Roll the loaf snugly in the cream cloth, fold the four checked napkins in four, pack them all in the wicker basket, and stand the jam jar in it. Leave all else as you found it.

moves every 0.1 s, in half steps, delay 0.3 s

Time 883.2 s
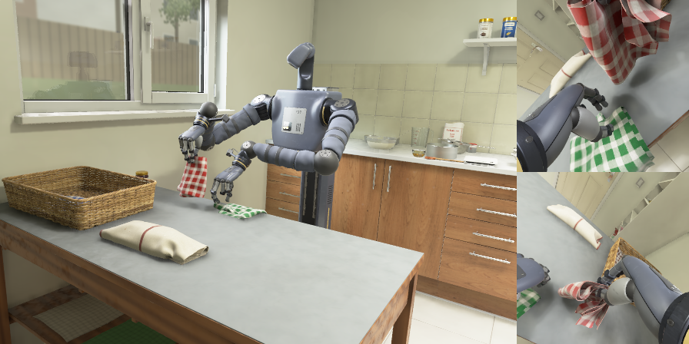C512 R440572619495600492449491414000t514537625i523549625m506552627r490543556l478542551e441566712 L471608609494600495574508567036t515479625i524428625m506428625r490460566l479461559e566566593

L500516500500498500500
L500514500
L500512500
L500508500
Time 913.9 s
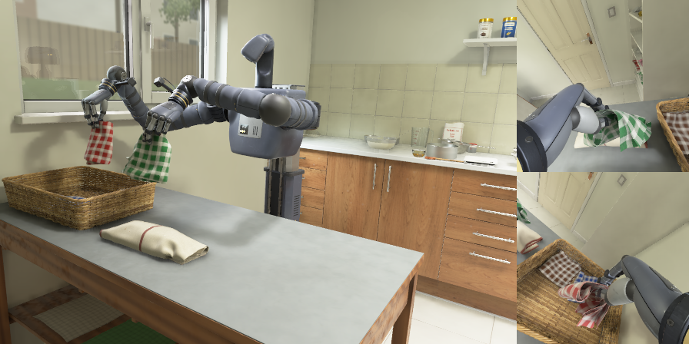C512 R353541609496600492454491412000t514537625i523549625m506552627r490543556l478542551e383548691 L421544540464593495524515596000t514465625i525451625m506450626r490457556l478458551e515517529

R498510500498498494500
R494524498496498488500
R492538496494498482500
R490546494491496476500
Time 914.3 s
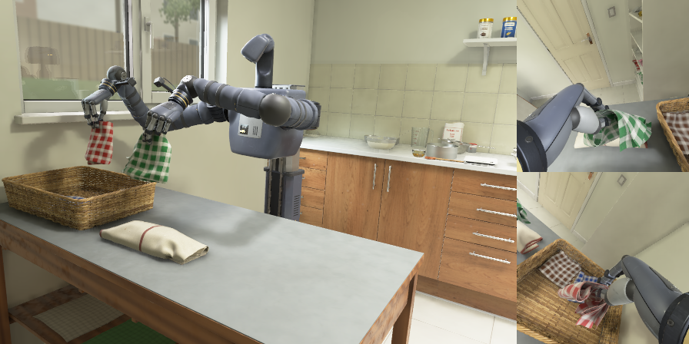C512 R353541609496600492454491412000t514537625i523549625m506552627r490543556l478542551e383548691 L421544540464593495524515596000t514465625i525451625m506450626r490457556l478458551e515517529

R488550494491494474500
R488552494491494474500
R488552494491494474500
R490550496491496474500
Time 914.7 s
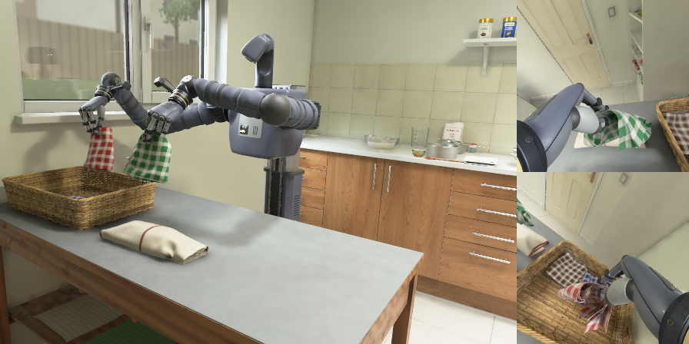C512 R351548608509599487455493411000t514537625i523549625m506552627r490543556l478542551e385552692 L421544540464593495524515596000t514465625i525451625m506450626r490457556l478458551e515517529

R492542496492496480500
R494530496494498486500
R498514498498498492500
R500504500
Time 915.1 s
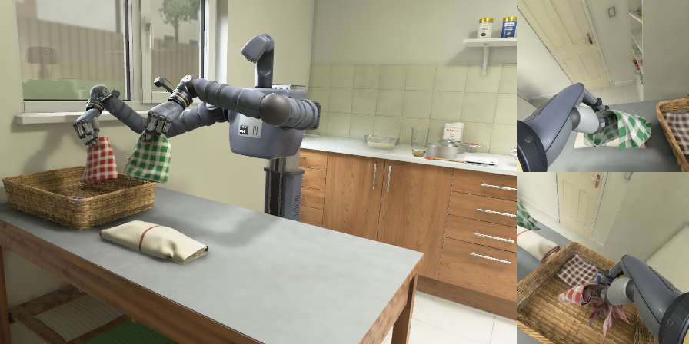C512 R350559607529594482457496410000t514537625i523549625m506552627r490543556l478542551e387557691 L421544540464593495524515596000t514465625i525451625m506450626r490457556l478458551e515517529

hold
hold
hold
hold
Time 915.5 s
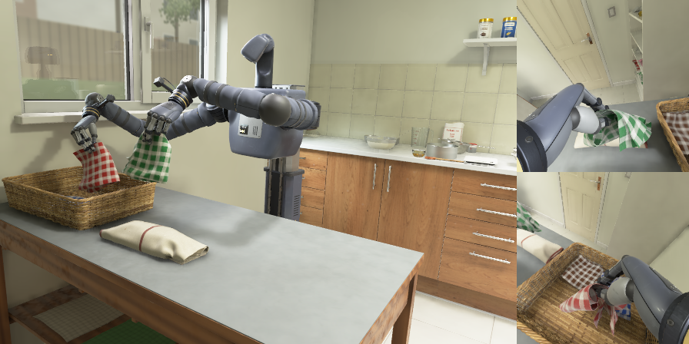C512 R349563606536591480459496409000t514537625i523549625m506552627r490543556l478542551e387559690 L421544540464593495524515596000t514465625i525451625m506450626r490457556l478458551e515517529

hold
hold
hold
hold
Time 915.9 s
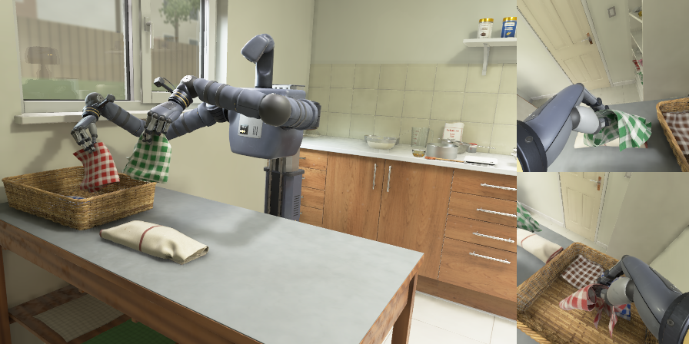C512 R349563606536591480459496409000t514537625i523549625m506552627r490543556l478542551e387559690 L421544540464593495524515596000t514465625i525451625m506450626r490457556l478458551e515517529

hold
hold
hold
hold
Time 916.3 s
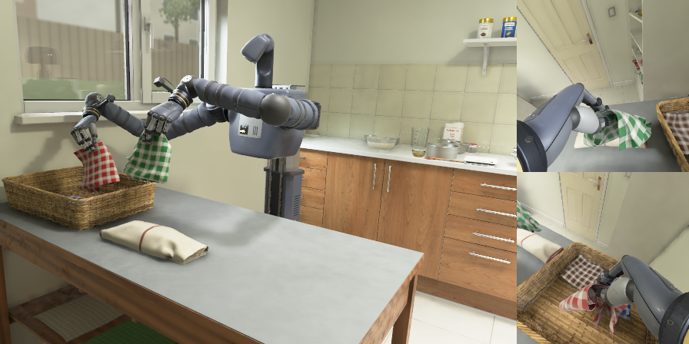C512 R349563606535591480459496409000t514537625i523549625m506552627r490543556l478542551e387559690 L421544540464593495524515596000t514465625i525451625m506450626r490457556l478458551e515517529

hold
hold
hold
hold
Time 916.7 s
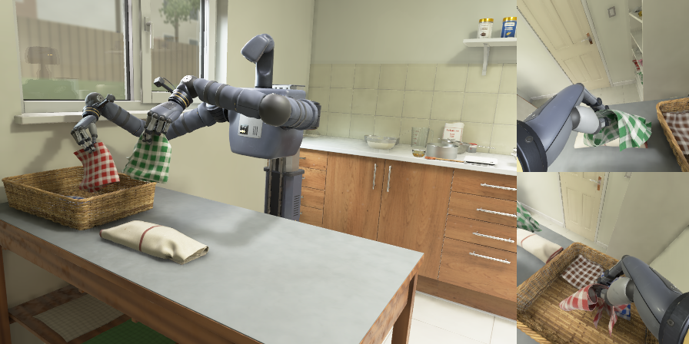C512 R349563606535591480459496409000t514537625i523549625m506552627r490543556l478542551e387559690 L421544540464593495524515596000t514465625i525451625m506450626r490457556l478458551e515517529

R494506502502500502500
R486514506506500506500
R478520510508500510500
R474526513510500512500
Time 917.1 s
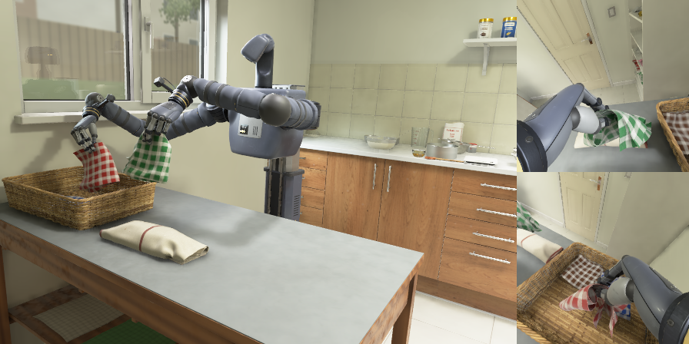C512 R349564606535591480459496409000t514537625i523549625m506552627r490543556l478542551e387559690 L421544540464593495524515596000t514465625i525451625m506450626r490457556l478458551e515517529

R472530515512500514500
R472530513512500514500
R472526505510500512500
R476526495510500510500
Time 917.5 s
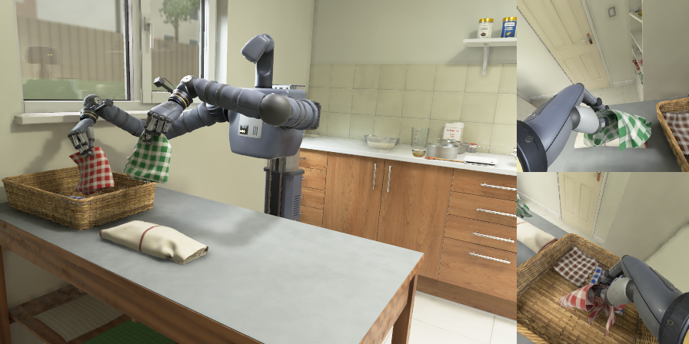C512 R344568608530594485459499409000t514537625i523549625m506552627r490543556l478542551e387558690 L421544540464593495524515596000t514465625i525451625m506450626r490457556l478458551e515517529

R478524482510498506500
R481524474508498504500
R481522472506498502500
R483522472504498502500
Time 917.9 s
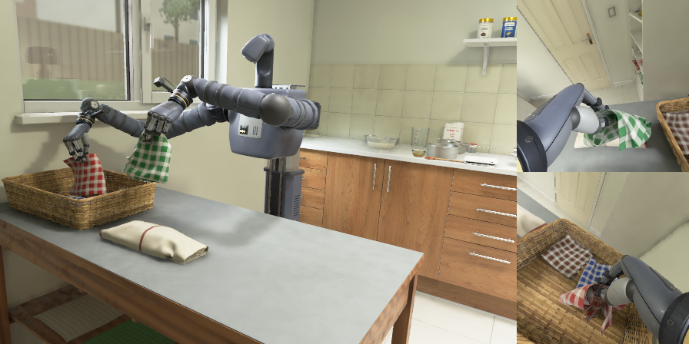C512 R338575610521598495459504409000t514537625i523549625m506552627r490543556l478542551e386557688 L421543540464593495524515596000t514465625i525451625m506450626r490457556l478458551e515517529

R483520472502498502500
R485520472502498502500
R485520472
R485518474500500502500
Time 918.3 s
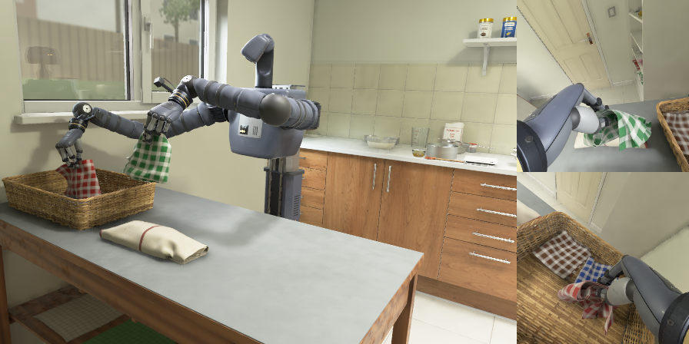C512 R334580604520598499460507408000t514537625i523549625m506552627r490543556l478542551e385556680 L421544539464593495524515596000t514465625i525451625m506450626r490457556l478458551e515517529

R488514480
R492510484500498502500
R496506492
R500502498
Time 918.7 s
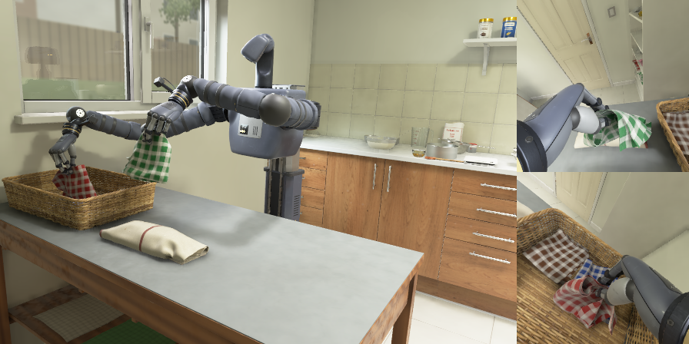C512 R330584598519598500461507408000t514537625i523549625m506552627r490543556l478542551e385555673 L421544539464593495524515596000t514465625i525451625m506450626r490457556l478458551e515517529

hold
hold
hold
hold
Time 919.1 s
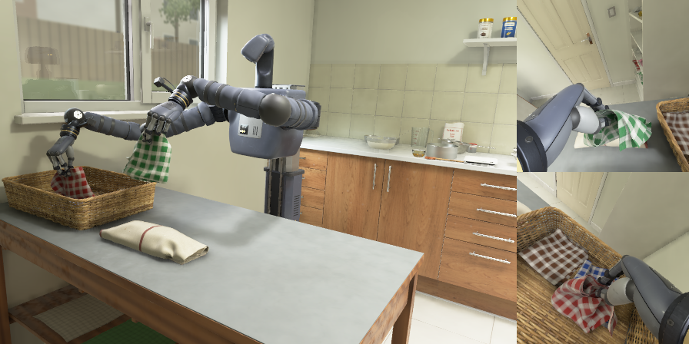C512 R329585597519598500462507408000t514537625i523549625m506552627r490543556l478542551e385554670 L421544540464593495524515596000t514465625i525451625m506450626r490457556l478458551e515517529

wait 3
R498506496500500502500
R494512490498500504500
R492518482496500504500
R490522478496500506500
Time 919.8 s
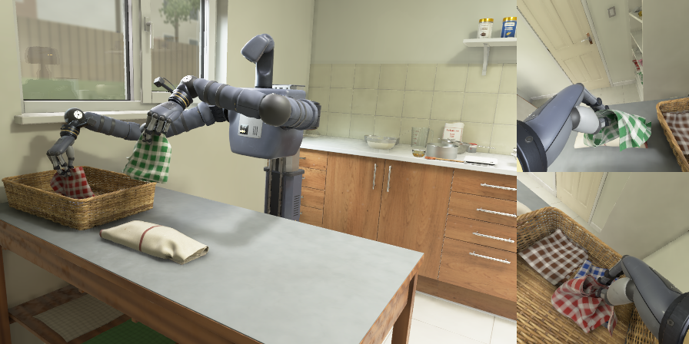C512 R329585597519598500462507408000t514537625i523549625m506552627r490543556l478542551e385555670 L421544540464593495524515596000t514465625i525451625m506450626r490457556l478458551e515517529

R487526476496500506500
R487526476496500508500
R490524478494502508500
R490524480494502508500
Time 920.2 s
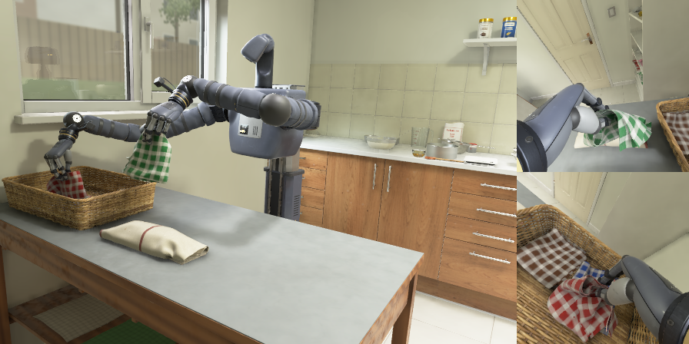C512 R328588594516599498462505408000t514537625i523549625m506552627r490543556l478542551e386555668 L421544540464593495524515596000t514465625i525451625m506450626r490457556l478458551e515517529

R492524482494502508500
R492524484494500508500
R492524486494500508500
R494522486492502508500
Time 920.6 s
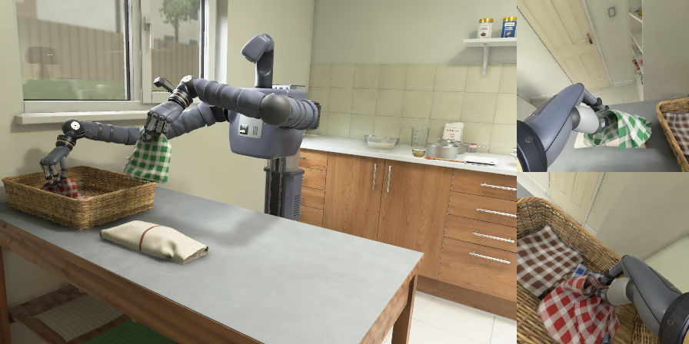C512 R325595588510599494461499408000t514537625i523549625m506552627r490543556l478542551e387557664 L421544540464593495524515596000t514465625i525451625m506450626r490457556l478458551e515517529

R494518488494502506500
R496512492496502504500
R498506496
R500504500500500502500
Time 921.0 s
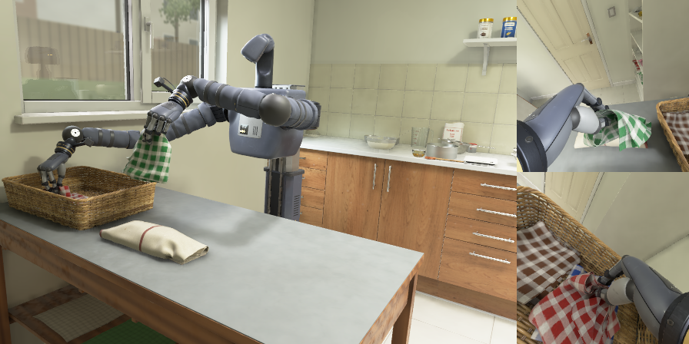C512 R323599585505599490461493408000t514537625i523549625m506552627r490543556l478542551e389560663 L421544540464593495524515596000t514465625i525451625m506450626r490457556l478458551e515517529

hold
hold
hold
hold
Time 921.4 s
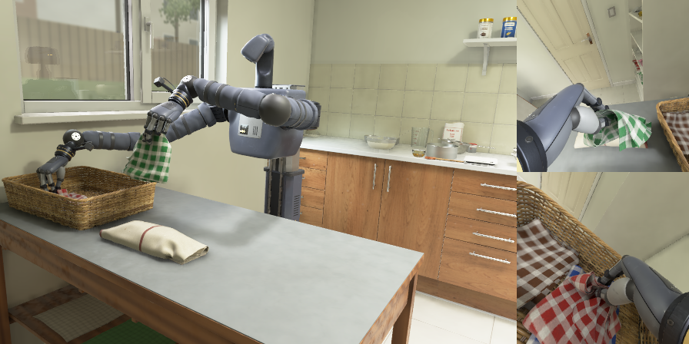C512 R322602584502599488460490409000t514537625i523549625m506552627r490543556l478542551e389560662 L421544540464593495524515596000t514465625i525451625m506450626r490457556l478458551e515517529

R500500498498500500500
R500504496498500502500
R500508496496500504500
R500508496496498504500
R498508496496500504500
R498510494496500504500
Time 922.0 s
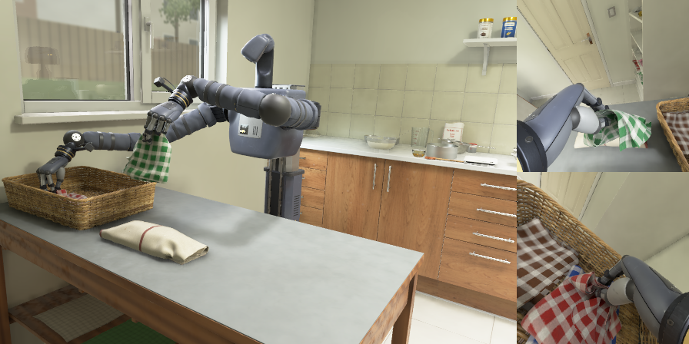C512 R322602583501599487460489409000t514537625i523549625m506552627r490543556l478542551e390561662 L421544540464593495524515596000t514465625i525451625m506450626r490457556l478458551e515517529

R500510494496500504500
R498510494496500504500
R498510494496498504500
R498510496496498504500
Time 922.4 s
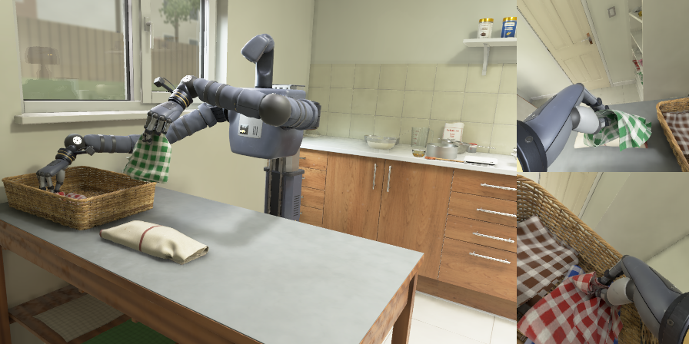C512 R321604582498599484461484409000t514537625i523549625m506552627r490543556l478542551e390563662 L421544540464593495524515596000t514465625i525451625m506450626r490457556l478458551e515517529

R500508496496500504500
R500508496496500504500
R498508496496500504500
R498506496
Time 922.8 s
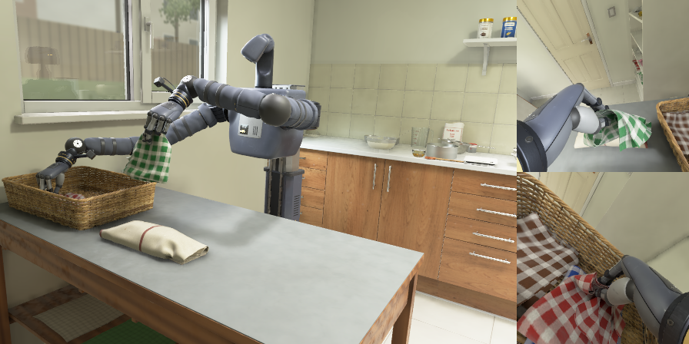C512 R321606581496598481462481410000t514537625i523549625m506552627r490543556l478542551e391564662 L421544540464593495524515596000t514465625i525451625m506450626r490457556l478458551e515517529

hold
hold
hold
hold
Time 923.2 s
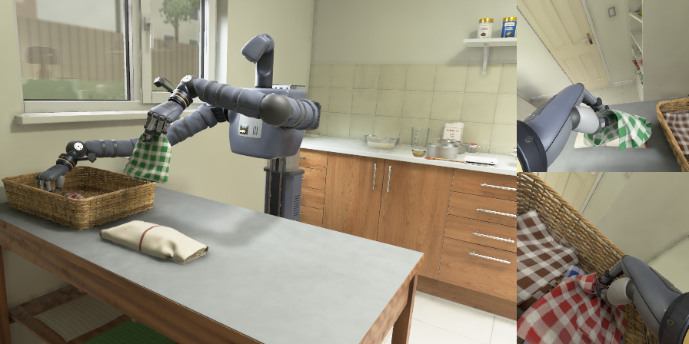C512 R320608580493597479462478410000t514537625i523549625m506552627r490543556l478542551e392565662 L421544540464593495524515596000t514465625i525451625m506450626r490457556l478458551e515517529

Rt506539480i495483491m498481487l500500501
Rt503521491i499499499m499493494r500499502l501498502
Rt501499498i500511500m500508498r500498505l501497507
Rt501491500i500515500m500512499r500498509l501498507
Rt501488500i500515499m500512499l500499506
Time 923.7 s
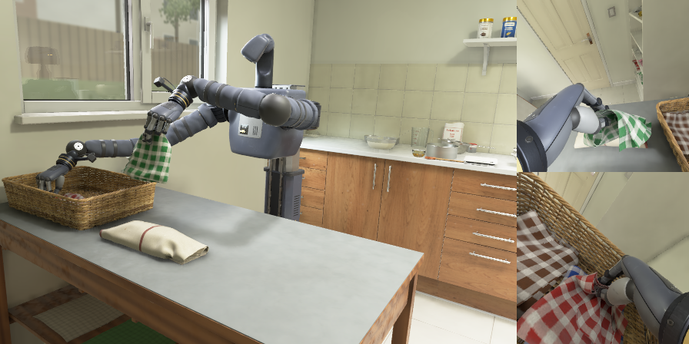C512 R320608580493597479462478410000t514537625i523549625m506552627r490543556l478542551e392565662 L421544540464593495524515596000t514465625i525451625m506450626r490457556l478458551e515517529

Ri500509500m500507500
Rt500497500i500502500m500502500
Rr500500501
hold
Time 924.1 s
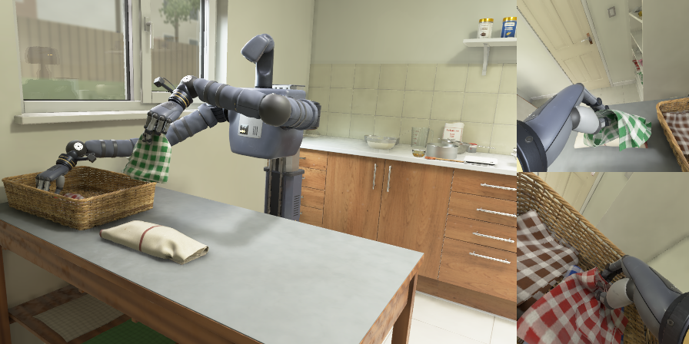C512 R320608580493597479462478410017t515531624i523564625m506564625r490540564l479539558e392565662 L421544540464593495524515596000t514465625i525451625m506450626r490457556l478458551e515517529

hold
R500492500498500500500
R500484500498500502500
R502474502498502502500
R502466502496504502500
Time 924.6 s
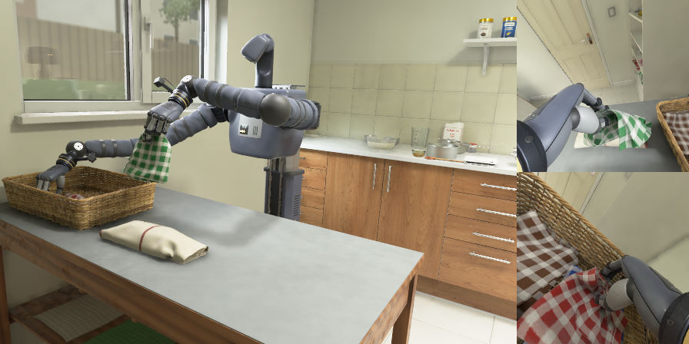C512 R320608580493597479462478410022t515528624i523566625m506566625r490540566l478539560e392565662 L421544540464593495524515596000t514465625i525451625m506450626r490457556l478458551e515517529

R500462502496504504500
R502464500496504504500
R506466502498508502500
R512466504498514500500
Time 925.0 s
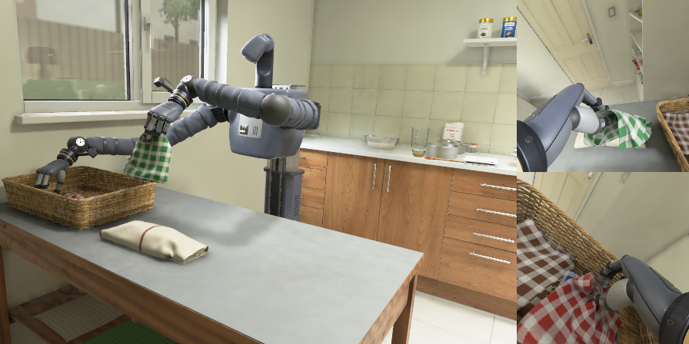C512 R320602580491597476461475411022t515528624i523566625m506566625r490540566l478539560e392566664 L421544540464593495524515596000t514465625i525451625m506450626r490457556l478458551e515517529

R520466506500522500500
R526468507502526500500
R528466507502528498500
R530466505500530498500
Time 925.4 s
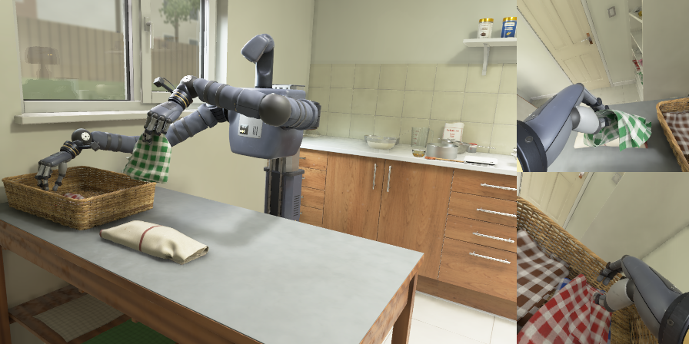C512 R322594580488596476454473415022t515528624i523566625m506566625r490540566l478539560e392567669 L421544539464593495524515596000t514465625i525451625m506450626r490457556l478458551e515517529

R528468505502530498500e502506510
R528468505502530498500e502502502
R526468507502530498500
R528468505502530498500
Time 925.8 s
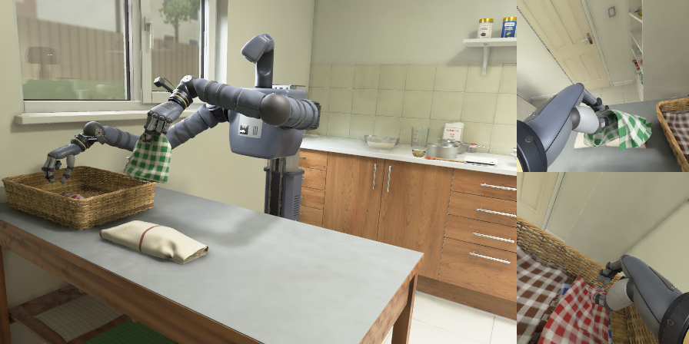C512 R328587582483597480437474427022t515528624i523566625m506566625r490540566l478539560e393569673 L421544540464593495524515596000t514465625i525451625m506450626r490457556l478458551e515517529

R522474506502524498500
R516482502500516500500
R508490502500508500500
hold
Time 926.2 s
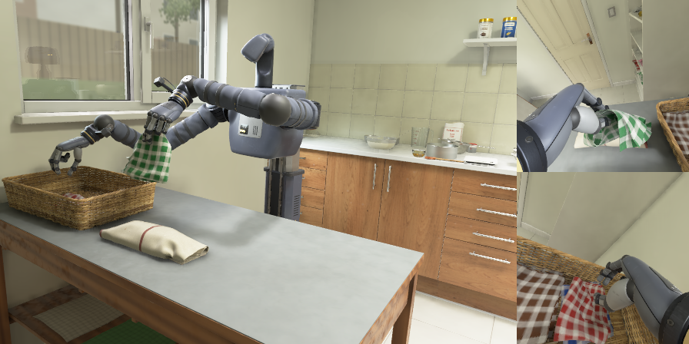C512 R334580583481597485422475442022t515528624i523566625m506566625r490540566l478539560e394570673 L421543540464593495524515596000t514465625i525451625m506450626r490457556l478458551e515517529

hold
hold
hold
hold
R498510504500506500500t500505500i500495500m500495500
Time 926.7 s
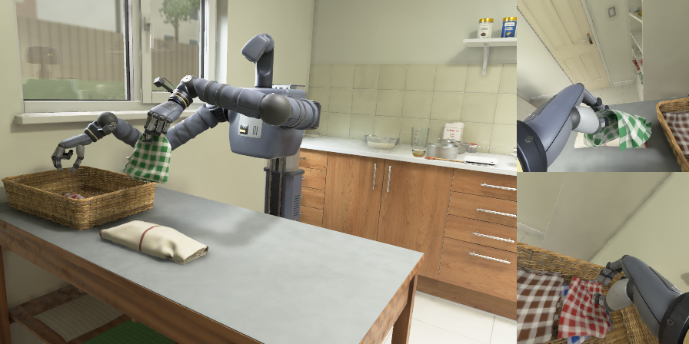C512 R335578584480597486419476446022t515528624i523566625m506566625r490540566l478539560e394571672 L421544540464593495524515596000t514465625i525451625m506450626r490457556l478458551e515517529

R494522510500514500500
R488536514500522502500i500495500m500495500
R484546518500528502500t500504500i500495500m500495500
R484550518500530500500t500504500i500495500m500495500
R486550520500530500500t500504500
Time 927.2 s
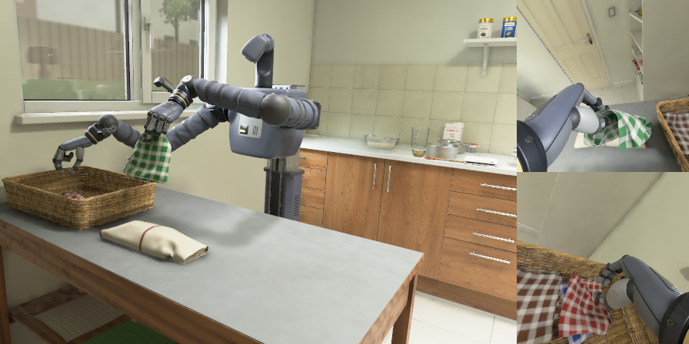C512 R334581585479597487417476450015t515532624i523562625m506562625r490540566l478539560e395572672 L421544540464593495524515596000t514465625i525451625m506450626r490457556l478458551e515517529

R484548520502530502500t500507498i500496499m500496499r500500499l500500499
R484548520502530502500t500501500i500499500m500499500r499500500l501500500
R486542516500524502500m500501500
R490538510500518502500i500501500
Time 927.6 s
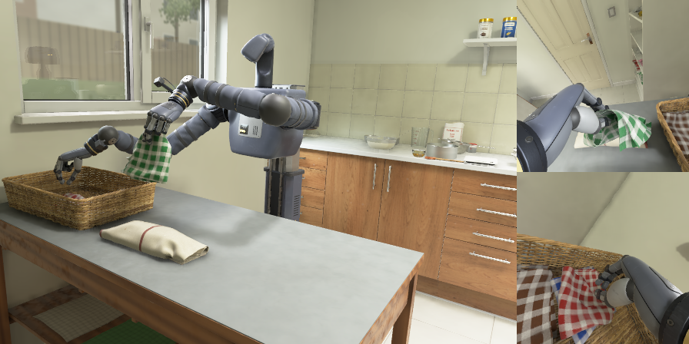C512 R331591589477597492408475469005t515536624i523557625m506557625r490540566l478539560e398576670 L421544540464593495524515596000t514465625i525451625m506450626r490457556l478458551e515517529

R492532506
R494528502
R496524500
R496524498
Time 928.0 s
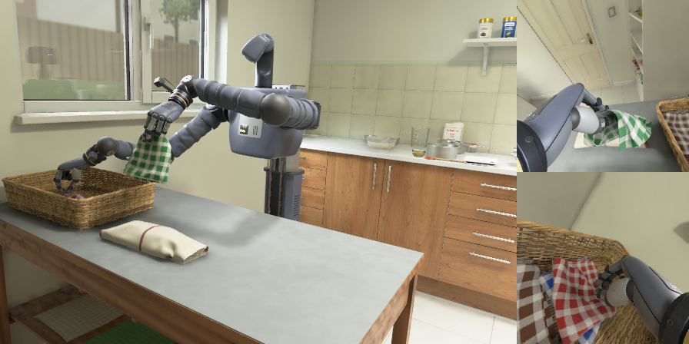C512 R328601593474597497404474487003t515538624i523556625m506556625r490540566l479539559e401579668 L421544540464593495524515596000t514465625i525451625m506450626r490457556l478458551e515517529

R496524498
R494522500
R496518500
R498514500
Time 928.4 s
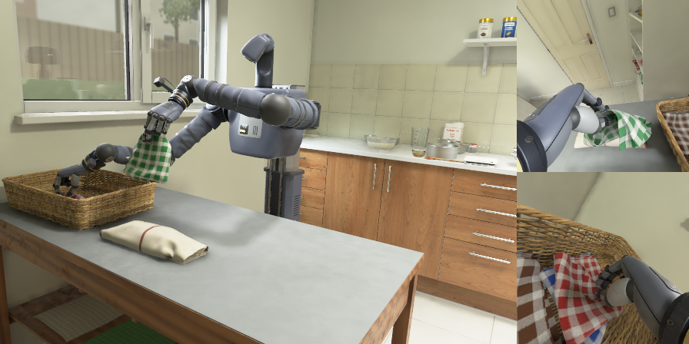C512 R327606593474597497404474487003t515538624i523556625m506557625r490540566l479539559e402580667 L421544540464593495524515596000t514465625i525451625m506450626r490457556l478458551e515517529

hold
hold
hold
R494500500
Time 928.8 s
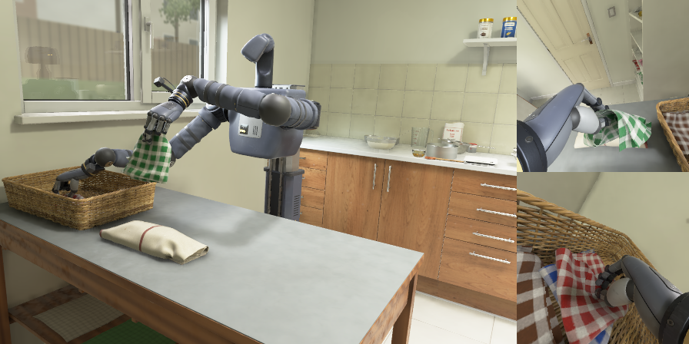C512 R326611593474597497404474487003t515538624i523556625m506557625r490540566l479539559e403581667 L421544540464593495524515596000t514465625i525451625m506450626r490457556l478458551e515517529

R486500502
R484498500e490490498
R486498500
R486500502
R486500502498502498500
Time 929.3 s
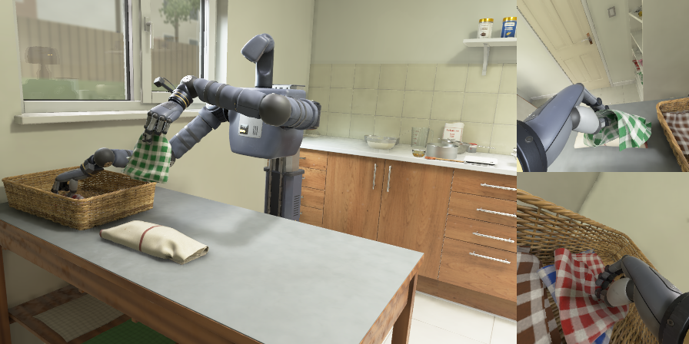C512 R324611593474597497404474487003t515538624i523556625m506557625r490540566l479539559e402580667 L421544540464593495524515596000t514465625i525451625m506450626r490457556l478458551e515517529

R484498500
R486498500500500500500
R486500500
R486500500
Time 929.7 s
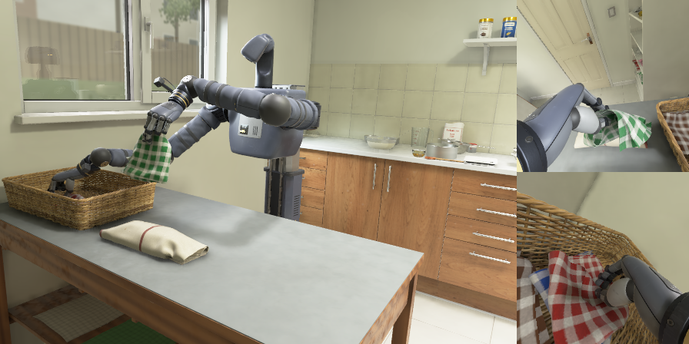C512 R322611593474597497404474487003t515538624i523556625m506557625r490540566l479539559e401578666 L421544540464593495524515596000t514465625i525451625m506450626r490457556l478458551e515517529

R486498500
R486498500
R486500500
R486500500
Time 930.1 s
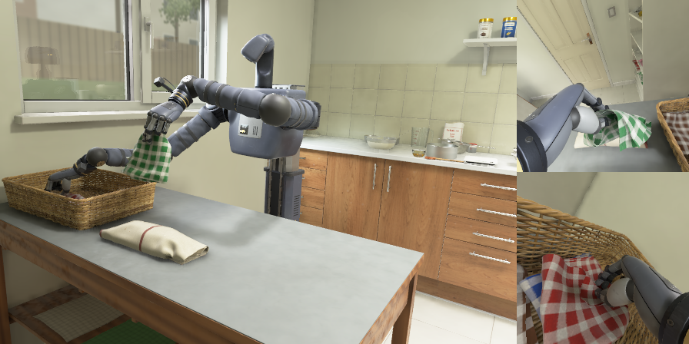C512 R318611593475597497404475488003t515538624i523556625m506557625r490540566l479539559e400577664 L421544540464593495524515596000t514465625i525451625m506450626r490457556l478458551e515517529

hold
hold
R500500500
hold
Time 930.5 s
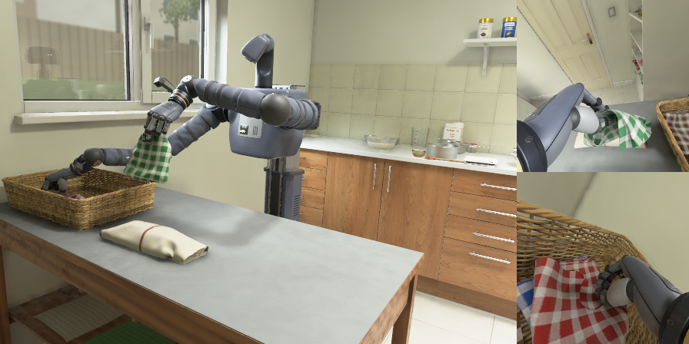C512 R315611593475597497404475488003t515538624i523556625m506557625r490540566l479539559e399576663 L421544540464593495524515596000t514465625i525451625m506450626r490457556l478458551e515517529

hold
R500494500500502498500
R500486500500502494500
R500478500500502492500
R500474500500504490500t500495500i500505500m500504500
R506476498500506488500t500493500i500507500m500506500
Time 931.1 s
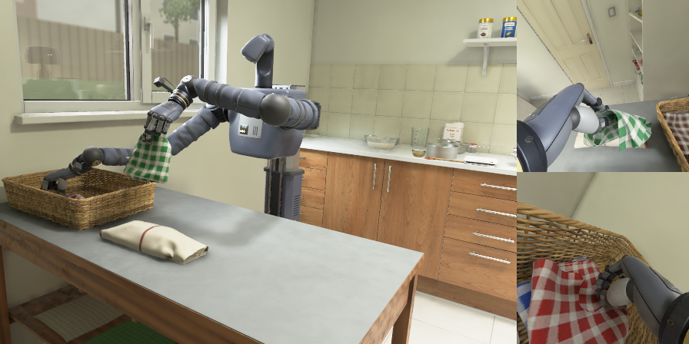C512 R314610593475597497404475488003t515538624i523556625m506557625r490540566l479539559e399575663 L421544540464593495524515596000t514465625i525451625m506450626r490457556l478458551e515517529

R518484498502506486500
R528492495502506486500
R536498493502506486500
R540502493502508486500
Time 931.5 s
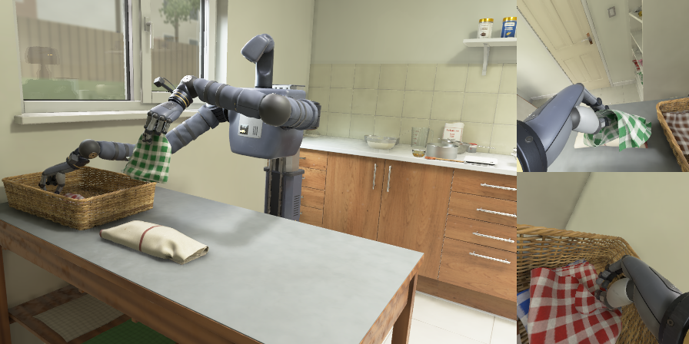C512 R315605593482598497402482491011t515534624i523560625m506560625r490540566l479539559e397572660 L421544540464593495524515596000t514465625i525451625m506450626r490457556l478458551e515517529

R540502495502508484500
R532506495500506486500
R522510498500504490500
R512514500
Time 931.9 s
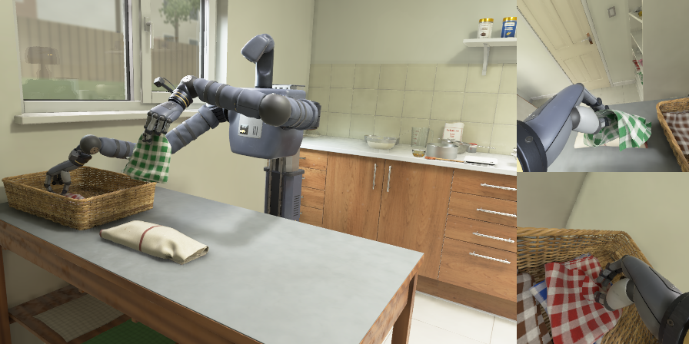C512 R323605592493600499400493496017t515531624i523563625m506563625r490540566l479539559e398573658 L421544540464593495524515596000t514465625i525451625m506450626r490457556l478458551e515517529

R504514500
R500514500
R500510500
R500506500
